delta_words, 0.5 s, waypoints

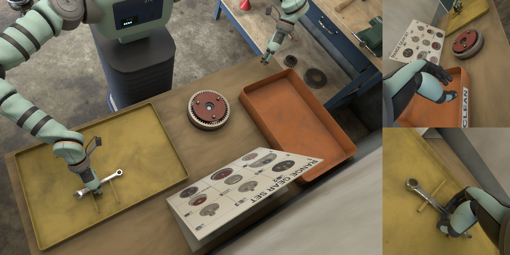R -218 885 175, 0 100 0, 47 0 -88, 3, tips 15 27 90, 15 48 92, 6 37 57. L 382 722 653, 1 100 0, 38 0 93, 20, tips 12 -23 104, 20 -55 106, 6 -56 105. Base. Camera 890, 11 90 42, 99 -12 0

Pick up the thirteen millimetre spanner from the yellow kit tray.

R up 39 tipaway 0 close 3t501508497i501493496m500500497 L right 0 cw 1 close 1t500499500i500500500m500500500 B500500500
